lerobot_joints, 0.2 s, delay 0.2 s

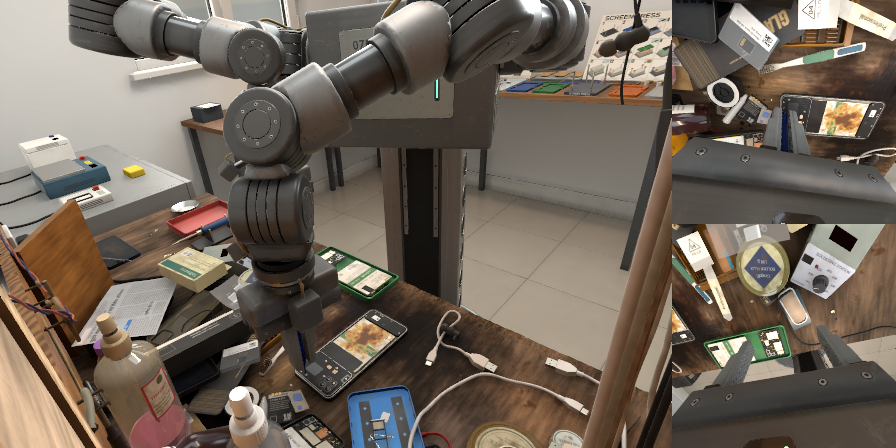R joints 109 19 -107 136 -70 5 49, 370 -140 92, 0 0 -100, -41 -91 0, 88. L joints 102 -12 -127 60 -60 29 -136, 600 -8 44, 0 -1 -100, -85 53 -1, 8. Torso joints 618. Base. Camera 912 215 425, -80 -39 -47, -38 92 -11
{"right_j1.pos": 108.9, "right_j2.pos": 19.3, "right_j3.pos": -106.9, "right_j4.pos": 135.6, "right_j5.pos": -70.0, "right_j6.pos": 5.1, "right_j7.pos": 48.6, "right_grip.pos": 80, "left_j1.pos": 102.5, "left_j2.pos": -11.7, "left_j3.pos": -126.7, "left_j4.pos": 60.0, "left_j5.pos": -59.8, "left_j6.pos": 29.4, "left_j7.pos": -136.3, "left_grip.pos": 8, "t1.pos": 618.0, "forward.pos": 0.0, "left.pos": 0.0, "turn_left.pos": 0.0}

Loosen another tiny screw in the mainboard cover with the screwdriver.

{"right_j1.pos": 108.9, "right_j2.pos": 19.3, "right_j3.pos": -106.9, "right_j4.pos": 135.5, "right_j5.pos": -70.0, "right_j6.pos": 5.2, "right_j7.pos": 48.5, "right_grip.pos": 80, "left_j1.pos": 101.8, "left_j2.pos": -12.0, "left_j3.pos": -126.7, "left_j4.pos": 58.8, "left_j5.pos": -60.5, "left_j6.pos": 29.7, "left_j7.pos": -134.7, "left_grip.pos": 0, "t1.pos": 617.8, "forward.pos": 0.0, "left.pos": 0.0, "turn_left.pos": 0.0}
